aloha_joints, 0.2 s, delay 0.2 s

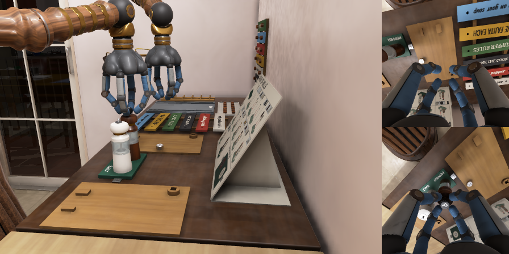R joints 24 43 -84 99 43 -101 63, 565 46 179, 0 0 -100, 100 8 0, 32, tips 0 -26 178, 26 0 178, 0 26 178, -26 0 178. L joints 50 79 -115 100 73 -68 2, 638 255 185, 0 0 -100, -58 82 0, 35, tips 0 27 179, 27 0 179, 0 -28 179, -27 0 179. Torso joints 563. Base. Camera 862 -802 390, -11 95 -30, 99 11 -1
[0.866, 1.371, -2.006, 1.754, 1.270, -1.189, 0.036, 0.18, 0.000, 0.027, 0.179, 0.027, 0.000, 0.179, 0.000, -0.028, 0.179, -0.027, 0.000, 0.179, 0.410, 0.748, -1.462, 1.730, 0.750, -1.759, 1.105, 0.16, 0.000, -0.026, 0.178, 0.026, 0.000, 0.178, 0.000, 0.026, 0.178, -0.026, 0.000, 0.178, 0.563, 0.000, 0.000, 0.000]

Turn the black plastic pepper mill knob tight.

[0.867, 1.372, -2.006, 1.755, 1.270, -1.190, 0.037, 0.18, 0.000, 0.027, 0.179, 0.027, 0.000, 0.179, 0.000, -0.028, 0.179, -0.027, 0.000, 0.179, 0.418, 0.905, -1.608, 1.728, 0.904, -1.635, 0.344, 0.17, 0.000, -0.027, 0.179, 0.027, 0.000, 0.178, 0.000, 0.027, 0.179, -0.025, 0.000, 0.178, 0.562, 0.000, 0.000, 0.000]
